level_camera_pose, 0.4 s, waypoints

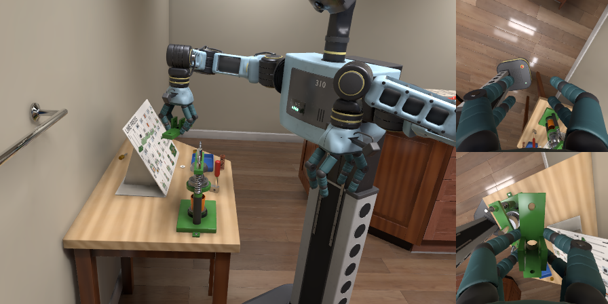R -133 374 1064, -1 100 0, -95 -1 32, 27, tips 18 -21 130, 19 22 130, -19 22 131, -19 -21 130. L 245 340 666, 1 100 0, -93 1 -37, 54, tips 18 35 131, 19 -35 131, -19 -36 131, -19 35 131. Base. Camera 1455, 2 39 92, 100 -6 0
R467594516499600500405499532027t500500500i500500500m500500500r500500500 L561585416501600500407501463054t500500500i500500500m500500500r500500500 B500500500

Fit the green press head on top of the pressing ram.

R479598513500600500400500497012t501526487i500459475m500459475r500539476 Lm500501500
